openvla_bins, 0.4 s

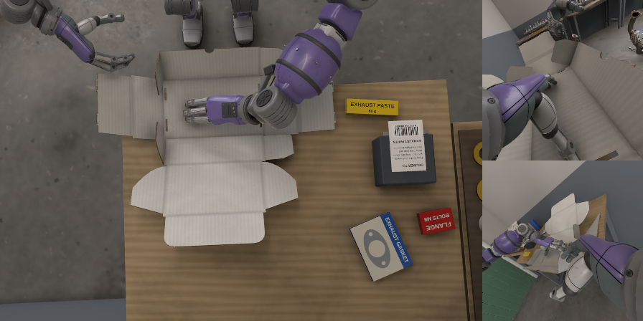R -258 -268 1173, 88 -23 41, 23 97 3, 70, tips 15 4 125, 21 90 126, 4 89 125, -12 89 122. L -43 -129 1278, -4 -6 100, 100 -4 3, 96, tips 15 36 106, 21 -129 107, 0 -132 108, -13 -131 104. Base. Camera 2057, -1 -10 -99

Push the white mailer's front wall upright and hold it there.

159 139 113 130 82 115 135 128 133 128 128 121 128 128 120 128 128 119 128 128 135 112 118 128 128 255 128 128 128 128 128 128 129 129 127 128 128 128 128 128 128
